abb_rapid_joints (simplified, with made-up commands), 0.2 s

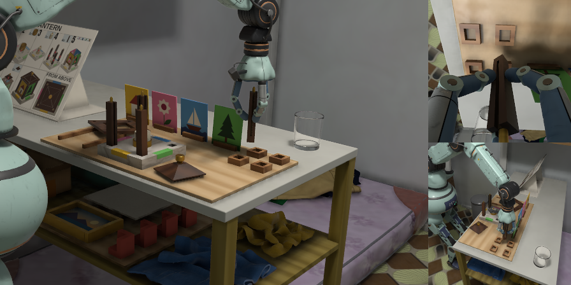R joints 19 46 70 2 57 -81, 575 -203 906, 0 -2 -100, 48 88 -2, 17, tips 0 -14 146, 15 8 146, -16 10 146. Torso joints 274. Base. Camera -636 -1018 1298, 76 58 -30, 62 -78 4
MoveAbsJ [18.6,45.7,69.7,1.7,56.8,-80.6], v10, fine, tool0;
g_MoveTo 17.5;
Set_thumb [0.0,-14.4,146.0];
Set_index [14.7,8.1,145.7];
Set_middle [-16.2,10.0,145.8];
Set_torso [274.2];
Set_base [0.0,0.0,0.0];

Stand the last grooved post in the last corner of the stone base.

MoveAbsJ [17.6,43.9,73.4,1.5,55.2,-70.1], v100, fine, tool0;
g_MoveTo 3.0;
Set_thumb [0.0,-4.0,140.9];
Set_index [1.8,2.7,138.8];
Set_middle [-3.4,2.2,138.8];
